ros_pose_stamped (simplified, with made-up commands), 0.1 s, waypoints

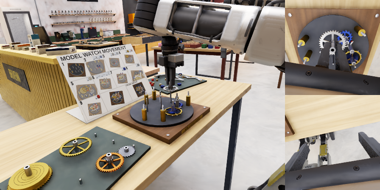R 345 -274 211, 0 0 -100, 0 -100 0, 110. L 477 -3 124, 0 0 -100, -98 22 0, 13. Base. Camera 33 614 363, 66 -66 -36, -72 -68 -7
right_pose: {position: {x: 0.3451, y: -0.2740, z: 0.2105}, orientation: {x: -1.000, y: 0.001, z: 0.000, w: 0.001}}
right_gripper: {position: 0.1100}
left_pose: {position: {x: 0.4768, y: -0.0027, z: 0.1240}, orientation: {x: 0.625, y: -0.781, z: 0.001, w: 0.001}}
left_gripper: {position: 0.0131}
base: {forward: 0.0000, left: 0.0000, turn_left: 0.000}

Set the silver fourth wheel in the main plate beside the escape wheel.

right_pose: {position: {x: 0.3448, y: -0.2739, z: 0.2111}, orientation: {x: -1.000, y: 0.000, z: 0.000, w: 0.001}}
left_pose: {position: {x: 0.4767, y: -0.0028, z: 0.0919}, orientation: {x: 0.625, y: -0.781, z: 0.001, w: 0.001}}
left_gripper: {position: 0.0001}
